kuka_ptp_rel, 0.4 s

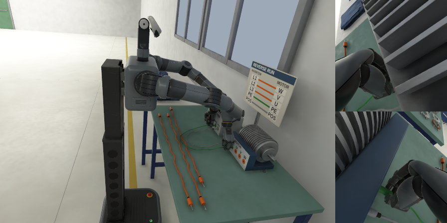R joints 82 25 -106 53 -91 78 -43, 596 -99 53, 0 21 -98, -2 -98 -21, 8, tips 16 34 123, 25 60 125, 6 58 124, -14 42 56. L joints 76 40 -98 63 -99 80 -39, 580 182 54, 3 -21 -98, 14 -97 21, 8, tips 15 -33 124, 25 -59 125, 6 -57 124, -14 -42 57. Torso joints 786. Base. Camera 27 -1107 784, 15 89 -43, 99 -12 9

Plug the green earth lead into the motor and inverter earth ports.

R: PTP_REL {A1 -1.76, A2 -5.52, A3 0.91, A4 -12.25, A5 0.83, A6 0.45, A7 -6.74}
R: GRIP(0.0)
L: PTP_REL {A1 -0.64, A2 -4.29, A3 0.77, A4 -9.53, A5 0.72, A6 -0.19, A7 -5.40}
L: GRIP(0.0)
SET_base({forward -0.4, left 0.0, turn_left 0.00})
